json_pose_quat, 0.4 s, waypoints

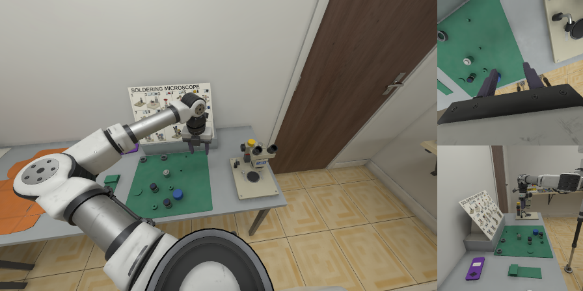R 681 16 208, 0 0 -100, -21 -98 0, 54. Base. Camera 250 -11 678, 69 -9 -72, -13 -99 0
{"arm": {"position": [0.681, 0.016, 0.208], "rotation": [0.002, -0.994, 0.105, 0.001], "gripper": 0.054}, "base": [0.000, 0.000, 0.000]}

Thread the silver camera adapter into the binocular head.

{"arm": {"position": [0.699, 0.122, 0.154], "rotation": [0.003, -0.984, -0.177, 0.001]}}
